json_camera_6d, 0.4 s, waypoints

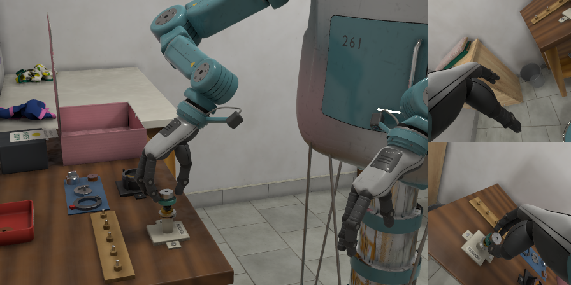R -88 90 999, 0 94 34, -91 14 -40, 31, tips 15 24 124, 24 71 125, 6 70 125. L 241 140 835, 0 94 33, 75 -22 62, 96, tips 15 12 123, 21 -106 124, 4 -106 125. Camera 1306, 0 -94 -33
{"right": {"position": [-0.088, 0.090, 0.999], "rotation": [0.420, 0.306, -0.854, -0.907, 0.141, -0.396], "gripper": 0.031, "thumb": [0.015, 0.024, 0.124], "index": [0.024, 0.071, 0.125], "middle": [0.006, 0.070, 0.125]}, "left": {"position": [0.241, 0.140, 0.835], "rotation": [-0.661, -0.247, 0.708, 0.750, -0.217, 0.625], "gripper": 0.096, "thumb": [0.015, 0.012, 0.123], "index": [0.021, -0.106, 0.124], "middle": [0.004, -0.106, 0.125]}}

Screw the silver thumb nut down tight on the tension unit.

{"right": {"position": [-0.087, 0.090, 0.999], "rotation": [0.935, 0.118, -0.335, -0.355, 0.315, -0.880], "gripper": 0.024, "thumb": [0.015, 0.028, 0.124], "index": [0.024, 0.066, 0.125], "middle": [0.006, 0.066, 0.125]}, "left": {"position": [0.241, 0.140, 0.835], "rotation": [-0.662, -0.247, 0.708, 0.750, -0.217, 0.625], "gripper": 0.096, "thumb": [0.015, 0.012, 0.123], "index": [0.021, -0.106, 0.124], "middle": [0.004, -0.106, 0.125]}}
